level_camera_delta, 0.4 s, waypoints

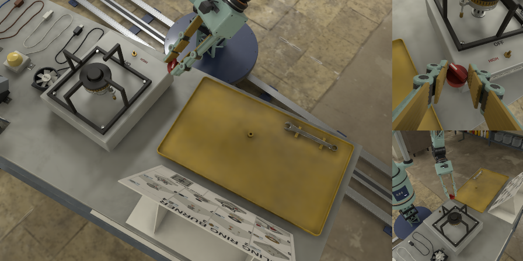R -42 917 657, -61 73 -31, -44 1 90, 38. Camera 1833, 2 90 43, 100 -2 0

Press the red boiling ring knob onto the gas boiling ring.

R425485541501536501462
